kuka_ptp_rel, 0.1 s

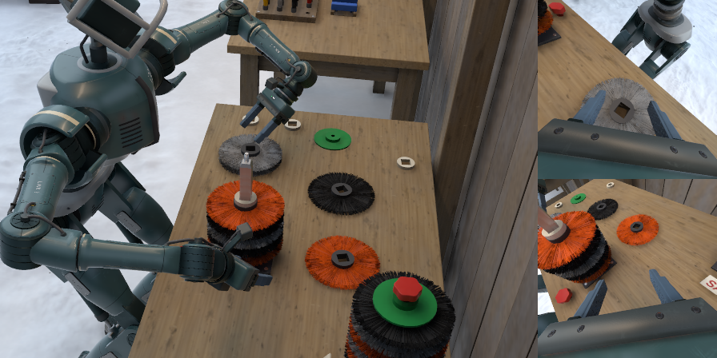R joints 109 70 -116 93 -41 55 -65, 506 -275 895, 25 70 -67, 94 -33 0, 74. L joints 95 75 -107 106 -45 91 -106, 304 276 842, -50 -55 -67, -74 67 0, 74. Torso joints 263. Base. Camera 849 -1239 1932, -24 75 -62, 94 33 3

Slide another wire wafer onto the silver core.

L: PTP_REL {A1 -0.26, A2 0.51, A3 -0.09, A4 0.19, A5 -0.08, A6 -0.67, A7 0.25}
